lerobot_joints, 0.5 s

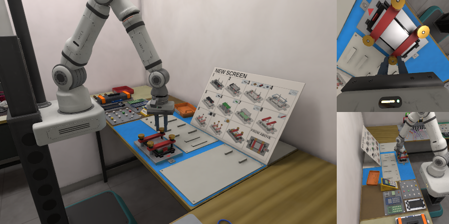R joints 49 31 124 0 24 -97, 342 -320 890, 0 0 -100, -74 67 0, 24. Torso joints 543. Base. Camera -90 -1068 1305, 49 79 -37, 84 -54 -3
{"j1.pos": 48.6, "j2.pos": 31.4, "j3.pos": 124.5, "j4.pos": 0.3, "j5.pos": 24.2, "j6.pos": -96.8, "grip.pos": 22, "t1.pos": 543.3, "forward.pos": 0.0, "left.pos": 0.0, "turn_left.pos": 0.0}

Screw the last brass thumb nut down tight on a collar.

{"j1.pos": 48.5, "j2.pos": 31.4, "j3.pos": 124.5, "j4.pos": 0.1, "j5.pos": 24.0, "j6.pos": -30.1, "grip.pos": 15, "t1.pos": 543.3, "forward.pos": 0.1, "left.pos": 0.0, "turn_left.pos": 0.0}
